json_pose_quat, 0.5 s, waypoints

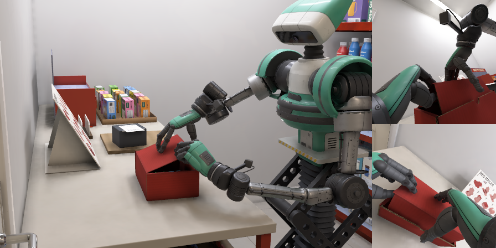R 491 -8 997, 11 0 -99, 99 -2 11, 96, tips 15 -12 123, 21 105 125, 4 106 125, -13 107 122, -28 104 102. L 505 76 1011, 47 -85 -26, -37 8 -93, 1, tips 11 -32 123, 19 -49 124, 6 -48 125, -10 -44 56, -22 -42 51. Base. Camera 818 1285 1379, -26 -94 -22, -97 26 1
{"right": {"position": [0.491, -0.008, 0.997], "rotation": [0.038, 0.712, 0.700, 0.041], "gripper": 0.096, "thumb": [0.015, -0.012, 0.123], "index": [0.021, 0.105, 0.125], "middle": [0.004, 0.106, 0.125], "ring": [-0.013, 0.107, 0.122], "little": [-0.028, 0.104, 0.102]}, "left": {"position": [0.505, 0.076, 1.011], "rotation": [0.065, -0.308, 0.730, -0.606], "gripper": 0.001, "thumb": [0.011, -0.032, 0.123], "index": [0.019, -0.049, 0.124], "middle": [0.006, -0.048, 0.125], "ring": [-0.010, -0.044, 0.056], "little": [-0.022, -0.042, 0.051]}, "base": [0.000, 0.000, 0.000]}

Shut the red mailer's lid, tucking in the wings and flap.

{"right": {"thumb": [0.015, -0.011, 0.123], "index": [0.021, 0.105, 0.124], "ring": [-0.013, 0.107, 0.121], "little": [-0.028, 0.105, 0.102]}, "left": {"position": [0.506, 0.077, 1.011], "gripper": 0.005, "thumb": [0.012, -0.031, 0.123], "index": [0.022, -0.052, 0.124], "middle": [0.006, -0.051, 0.125], "ring": [-0.010, -0.044, 0.055], "little": [-0.021, -0.042, 0.051]}}
